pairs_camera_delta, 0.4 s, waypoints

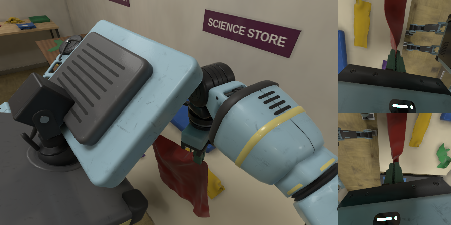R 75 112 475, 2 79 62, 55 -52 65, 2. L -60 64 627, 8 92 39, -83 28 -47, 2. Base. Camera 714, 2 -79 -62

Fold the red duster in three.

R: position x=-14 y=+21 z=+18 rotation rx=-0.1 ry=+9.7 rz=+9.9 grip=+1 | L: position x=-11 y=-20 z=+3 rotation rx=+10.9 ry=-4.9 rz=+2.3 grip=+1 | base forward=+0 left=+0 turn_left=+0.0
